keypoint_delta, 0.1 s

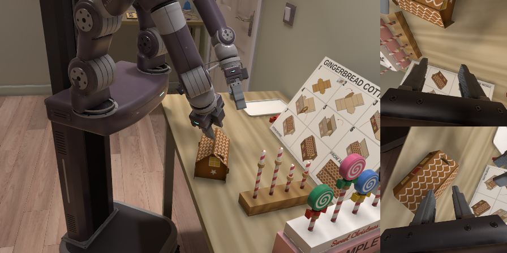R 99 490 877, 30 83 47, 49 -56 67, 34. L 193 475 1012, 31 83 -46, 12 44 89, 60. Base. Camera 633, 3 48 87, 100 -6 0

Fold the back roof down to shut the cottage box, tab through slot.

R476467478480521474516482524 L499500500501499500501499500 B500500500
